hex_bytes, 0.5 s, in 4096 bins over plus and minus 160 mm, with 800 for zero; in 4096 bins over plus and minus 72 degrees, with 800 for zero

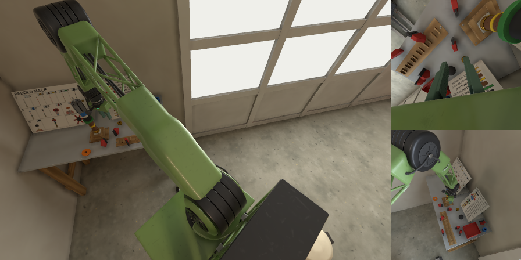R -570 889 765, 0 100 0, -97 0 24, 32. Base. Camera 1066, 0 80 60, 100 0 0

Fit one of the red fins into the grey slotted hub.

7F17B6BA3800800800B0C800800800
